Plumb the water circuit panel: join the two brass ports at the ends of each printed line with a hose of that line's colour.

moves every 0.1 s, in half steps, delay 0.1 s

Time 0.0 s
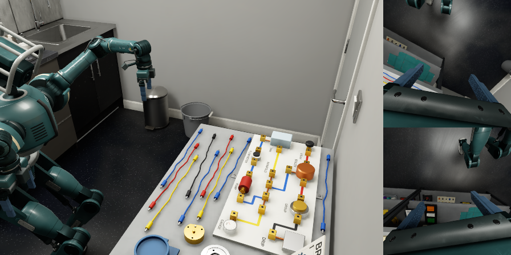C533 R367681431500600500508500600110e297644411 L447668587500600500508500600110e388626632

hold
B503499503
B510498509
B519496519
B529494528
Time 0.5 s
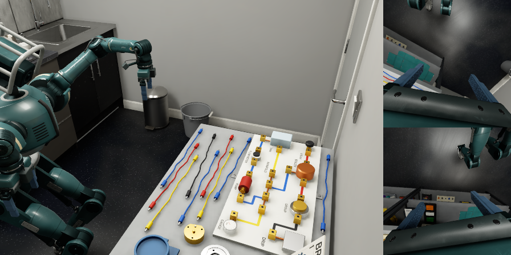C533 R374680431501600500505500600110e304644409 L449668590500600500505500600110e389626633

B538492537
B546491544
B553491551
B559490557
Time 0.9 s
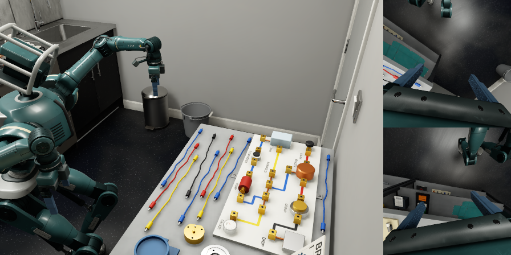C533 R401681434501600500494500600110e329644405 L458668599500600500494500600110e393626635

B563489561
B566489564
B567489565
B567489565
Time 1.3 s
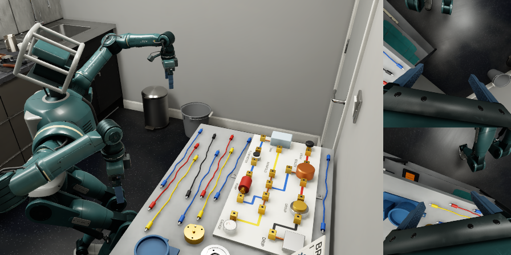C533 R447681446500600500476500597110e379644404 L472668619500600500476500597110e401626642

B565489563
B563489561
B558490557
B553491552
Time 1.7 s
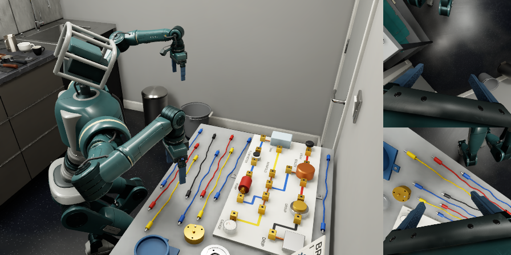C533 R495681469500600500456500590110e444644416 L483668644500600500456500590110e409626652

B546492545
B539493537
B530494529
B520495520
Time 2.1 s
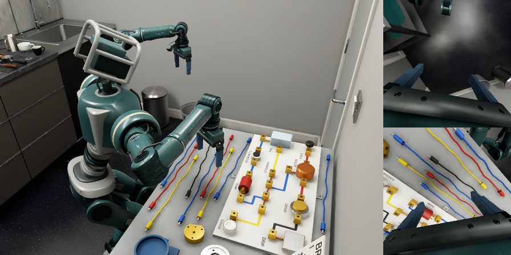C533 R517681485500600500447500585110e469644425 L487668658500600500447500585110e412626657

B510497511
hold
hold
hold
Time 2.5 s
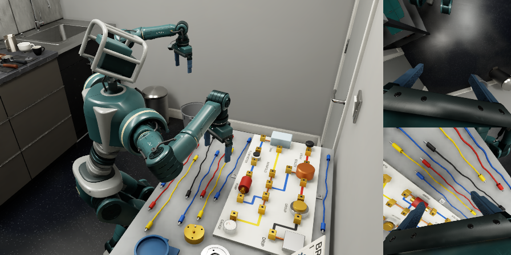C533 R522681489501600500444500583110e479644430 L487668661500600500444500583110e413626659

hold
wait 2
R500502502502502502500
R502506508504506502500e508512498
R504512514508510504500e516524499
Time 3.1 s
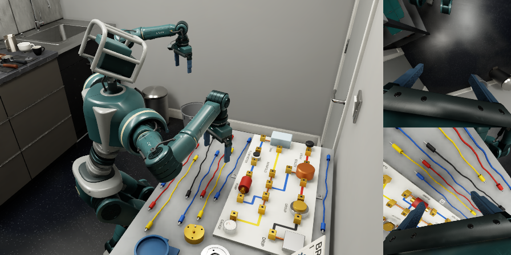C533 R522681489500600500445500583110e479644430 L487668661500600500444500583110e413626659

R503516520512512506500e520532499
R505520526514514510500e528538501
R505522534514518512500e536540505
R507524542514520514500e544548509
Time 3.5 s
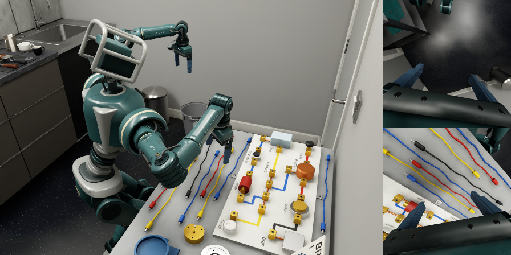C533 R523685494494599510454489588110e485653430 L487668661500600500444500583110e413626659

R506522552513520516500e552550516
R504522562511520518500e559544526
R500520570509520520500e563538532
R498516578505518520500e569536544
